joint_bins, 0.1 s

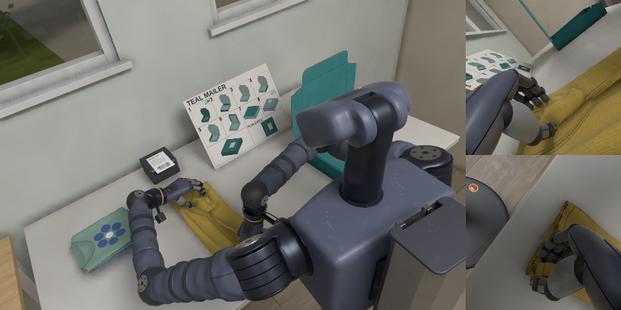R joints 77 -4 -92 108 75 -86 15, 281 104 29, 6 -50 -87, -10 86 -50, 31, tips 15 24 124, 21 70 125, 4 70 125, -13 70 121, -28 72 109. L joints 44 41 -36 68 117 -76 -80, 579 207 37, 7 -50 -87, -10 86 -50, 33, tips 15 -23 124, 21 -71 125, 4 -71 125, -13 -70 122, -28 -73 109. Torso joints 614. Base. Camera -266 367 902, 72 -28 -63, -46 -88 -14

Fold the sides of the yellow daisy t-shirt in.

128 128 128 128 128 128 128 68 128 131 128 128 127 128 128 128 128 128 127 128 128 127 128 128 128 128 129 128 128 129 88 128 128 128 128 128 128 128 128 128 128 128 128 128 128 128 128 128 128 128
